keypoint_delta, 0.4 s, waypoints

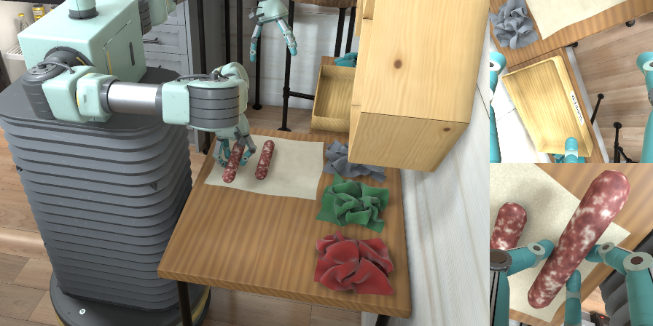R -35 793 1029, 0 100 0, -98 0 20, 33, tips 0 -30 146, 18 13 145, -18 13 145. L 104 615 1324, 25 92 -30, -96 27 2, 142, tips 0 82 147, 71 -41 147, -71 -41 147. Base. Camera 846, 0 62 79, 100 0 0

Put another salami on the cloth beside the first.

R522516566484501505513501497t500508498i497495498m504495498 L500500500 B500500500
